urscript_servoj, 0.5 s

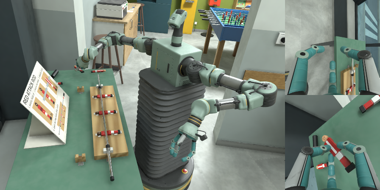R joints 74 75 -84 107 82 -121 -29, 446 -604 920, 15 -69 -71, -16 69 -71, 23, tips 0 -14 143, 22 9 145, -20 7 145. L joints 59 105 -75 139 55 -63 -87, 382 503 963, 68 24 -70, 66 23 72, 49, tips 0 32 147, 28 -16 147, -28 -16 147. Torso joints 340. Base. Camera 922 985 1695, -48 -70 -53, -84 54 6
servoj([1.2832, 1.3087, -1.4645, 1.8642, 1.4335, -2.1066, -0.5067]) # right
rq_move(215) # right
set_thumb([0.000, -0.014, 0.143]) # right
set_index([0.022, 0.009, 0.145]) # right
set_middle([-0.020, 0.007, 0.145]) # right
servoj([1.0346, 1.8381, -1.3085, 2.4237, 0.9518, -1.1064, -1.5126]) # left
rq_move(167) # left
set_thumb([0.000, 0.032, 0.147]) # left
set_index([0.028, -0.016, 0.147]) # left
set_middle([-0.028, -0.016, 0.147]) # left
set_torso([0.340])
set_base([0.000, 0.000, 0.0000])

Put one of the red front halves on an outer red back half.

servoj([1.3645, 1.1258, -1.5332, 2.1318, 1.7151, -2.4632, -0.1165]) # right
rq_move(241) # right
set_index([0.012, 0.007, 0.142]) # right
set_middle([-0.010, 0.006, 0.142]) # right
servoj([1.0347, 1.8384, -1.3088, 2.4236, 0.9513, -1.1051, -1.5132]) # left
rq_move(166) # left
set_thumb([0.000, 0.033, 0.147]) # left
set_index([0.029, -0.017, 0.147]) # left
set_middle([-0.029, -0.017, 0.147]) # left
set_base([0.000, 0.000, 0.0004])
